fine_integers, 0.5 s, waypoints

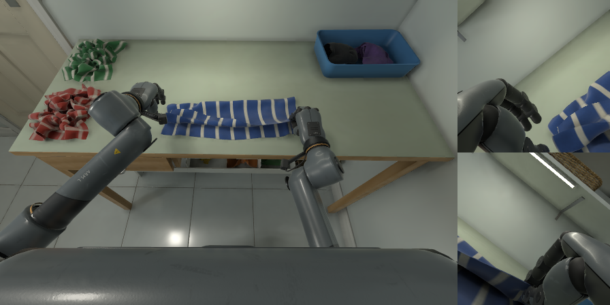R 540 -207 850, 71 3 -70, 70 3 71, 0, tips 17 35 123, 23 46 124, 6 47 124, -13 48 121. L 554 217 882, 28 -1 -96, -96 2 -28, 29, tips 17 -24 123, 26 -70 125, 6 -70 124, -15 -70 121. Base. Head 0 60. Camera 116 1 1370, 50 0 -87, 0 -100 0
53977,-20687,84959,17179,17984,7560,0,1653,3534,12298,2341,4631,12352,560,4705,12434,-1262,4761,12072,55363,21668,88231,-20557,20941,-2997,2918,1689,-2389,12344,2559,-6963,12452,560,-6951,12430,-1462,-6975,12090,0,0,0,16,10506

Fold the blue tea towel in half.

54002,-20708,84930,17178,17990,7575,0,2043,6213,11195,2249,3211,11652,560,3915,12003,-1243,4758,12073,59966,19070,86285,-21979,21889,-646,2918,1700,-2382,12342,2540,-6968,12449,560,-6954,12426,-1441,-6944,12086,2,0,1,13,10505
